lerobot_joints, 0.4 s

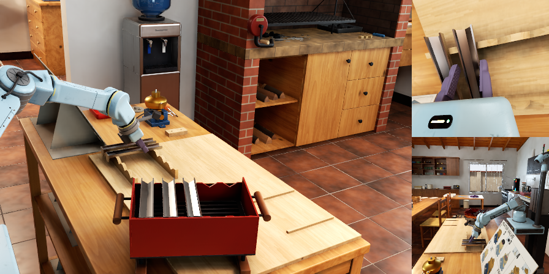R joints -67 72 -55 66 -121 -46 31, 633 448 54, 50 0 -87, 0 -100 0, 38. Torso joints 483. Base. Camera 123 -796 657, 47 79 -38, 87 -50 4
{"j1.pos": -66.9, "j2.pos": 71.7, "j3.pos": -55.2, "j4.pos": 66.4, "j5.pos": -121.0, "j6.pos": -45.7, "j7.pos": 30.7, "grip.pos": 53, "t1.pos": 482.7, "forward.pos": 0.0, "left.pos": 0.0, "turn_left.pos": 0.0}

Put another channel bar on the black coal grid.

{"j1.pos": -66.7, "j2.pos": 72.1, "j3.pos": -55.0, "j4.pos": 65.9, "j5.pos": -120.8, "j6.pos": -45.8, "j7.pos": 31.0, "grip.pos": 0, "t1.pos": 482.7, "forward.pos": 0.0, "left.pos": 0.0, "turn_left.pos": 0.0}
